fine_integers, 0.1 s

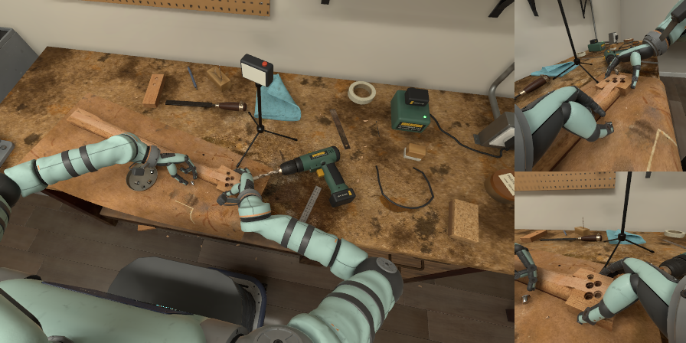R 423 -40 27, 17 69 -71, 97 -23 0, 67, tips 12 -1 105, 17 79 106, 3 78 106. L 409 89 28, -38 -45 -81, -74 67 -3, 9, tips 12 -24 104, 13 -54 105, 5 -37 61. Base. Camera 119 -211 750, 44 12 -89, 20 -98 -4
42284,-3984,2655,-19879,-15747,-8249,6744,1237,-140,10482,1714,7886,10606,321,7842,10589,40902,8936,2751,10199,-23399,3653,890,1233,-2407,10419,1292,-5418,10505,523,-3695,6136,0,0,0

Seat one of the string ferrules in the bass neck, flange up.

42249,-3975,2681,-19807,-15790,-8204,5259,1221,2287,10486,1648,5999,10669,363,6806,10526,40909,9000,1872,10218,-23398,3647,942,1242,-2332,10420,1279,-5482,10509,505,-3692,6211,-4,-12,-1
